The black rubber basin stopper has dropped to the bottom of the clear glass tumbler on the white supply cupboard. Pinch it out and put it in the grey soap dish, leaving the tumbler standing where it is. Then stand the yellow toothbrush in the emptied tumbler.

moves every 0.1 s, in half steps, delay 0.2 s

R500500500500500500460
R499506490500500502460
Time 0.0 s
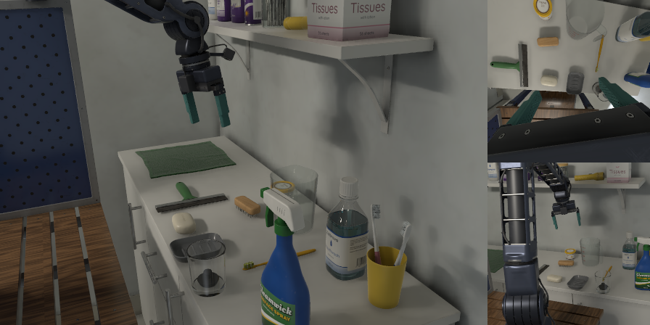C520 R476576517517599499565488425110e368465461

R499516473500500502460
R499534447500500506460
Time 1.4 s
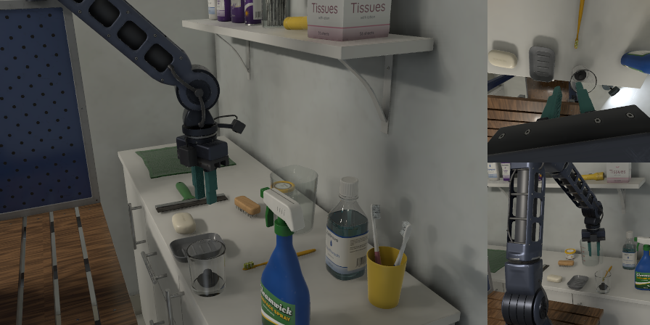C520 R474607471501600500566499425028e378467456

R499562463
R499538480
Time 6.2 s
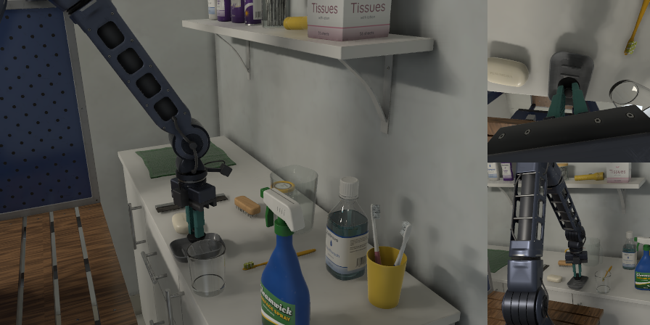C520 R465638496500600501566500425015e395476474

R502526500
hold
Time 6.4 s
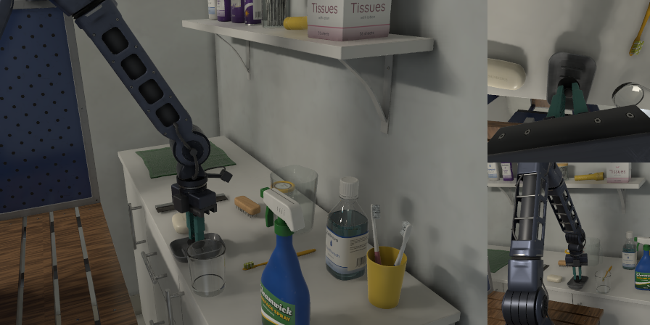C520 R465641496500600500566500425015e398478475

hold
hold
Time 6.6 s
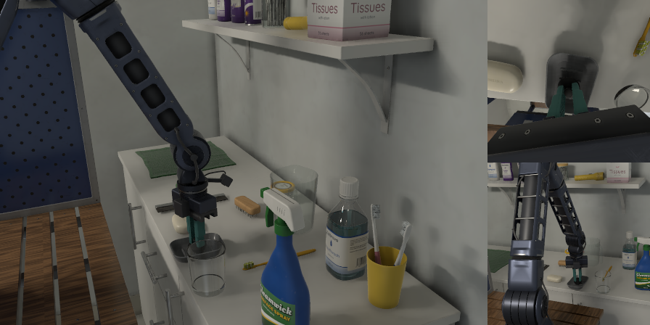C520 R465643496500600500566500425015e400479476

R500502500500500500519
hold
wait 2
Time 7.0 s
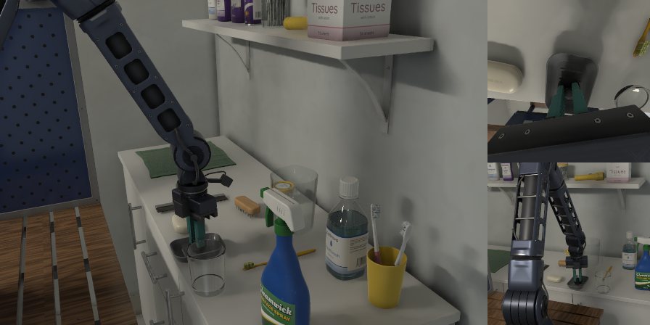C520 R465643496500600500566500425015e400479476

hold
hold
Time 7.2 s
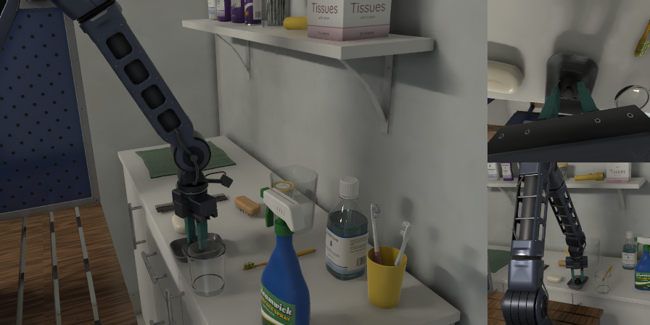C520 R465644496500600500566500425034e400479476

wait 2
R502480500501504496500
R508462498503508489500
R528446489508514482500
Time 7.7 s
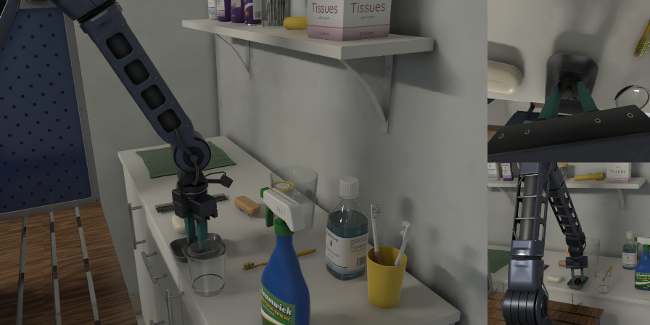C520 R465644496500600500566500425034e401479476

R554446476511520477500
R583462462514524474500
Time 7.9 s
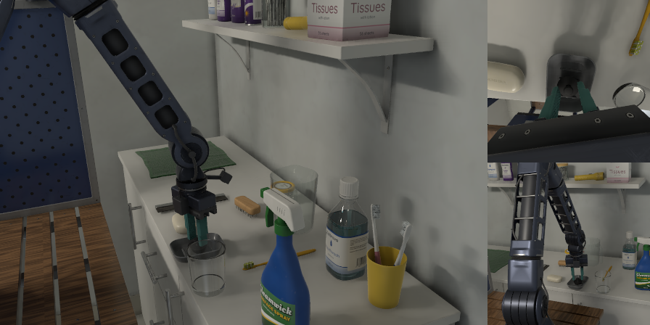C520 R466640496503600501565499424034e398478476

R604480453516526473500
R616494446518528473500
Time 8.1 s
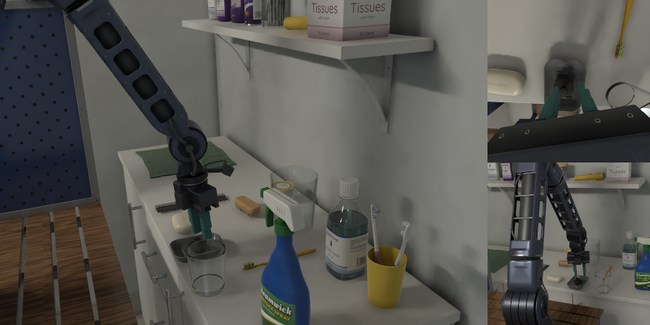C520 R470636494510599504560497420034e395476473

R620500443518528473500
R612504447518526473500
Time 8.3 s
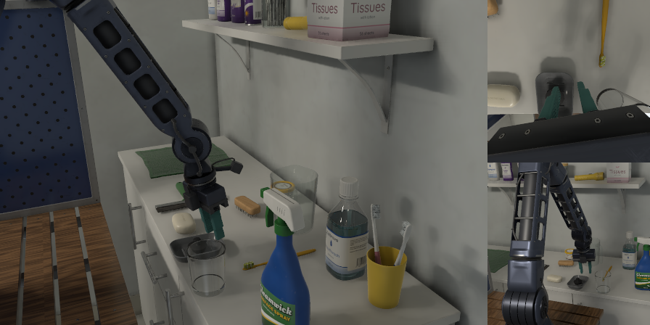C520 R479634490518598508554497416034e396475470

R600508454516522475500
R575512469514516480500
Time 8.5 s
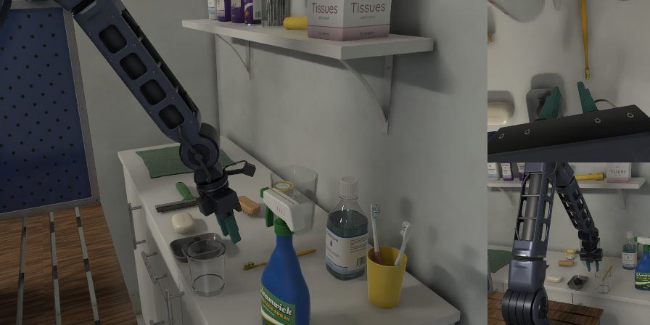C520 R489635485526596511546498411034e400477466

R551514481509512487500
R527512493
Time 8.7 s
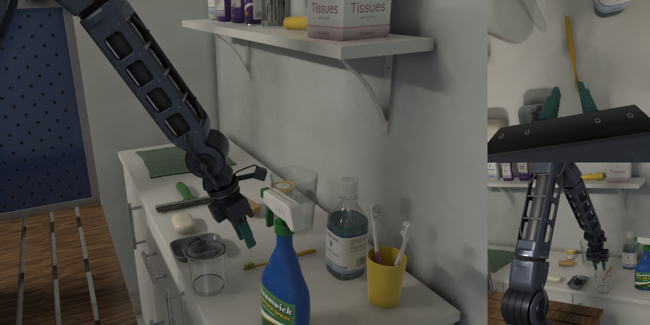C520 R497635481533593513541499409034e405478460

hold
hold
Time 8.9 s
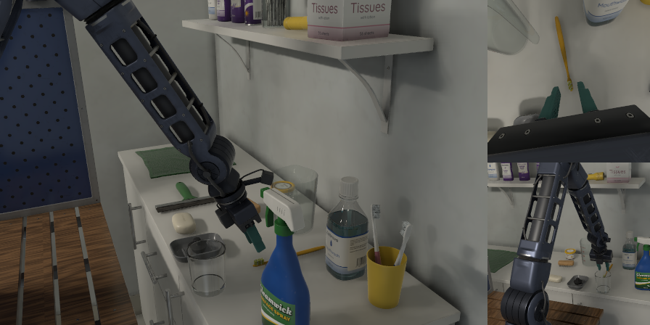C520 R501637480537592515538500407034e409480456

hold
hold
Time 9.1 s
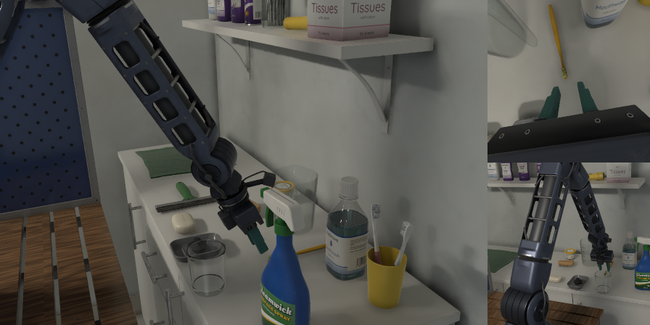C520 R502637480537592515537500407034e410480455

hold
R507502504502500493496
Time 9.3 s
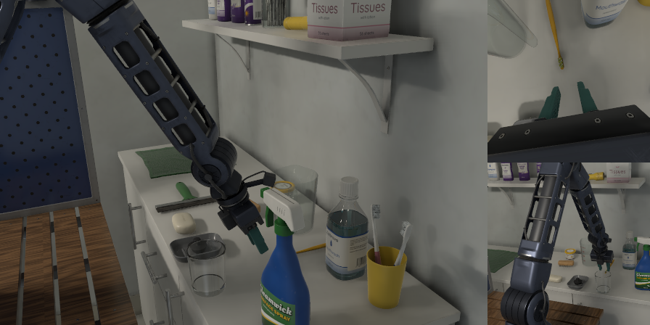C520 R502637480537592515537500407034e410480455

R515504511505500486500
R527506516509500479500
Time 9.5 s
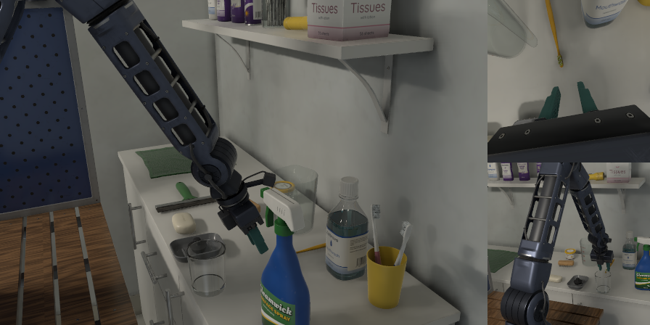C520 R502637480537592515537500407034e410480455

R534504520512500472500
R543502524514498467500e553530392
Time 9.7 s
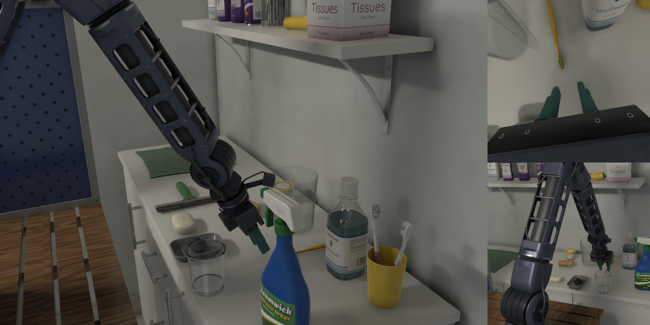C520 R503638481541590516537500407033e411481453

R551502529517498461500e563544383
R556508533517498461500e575560388
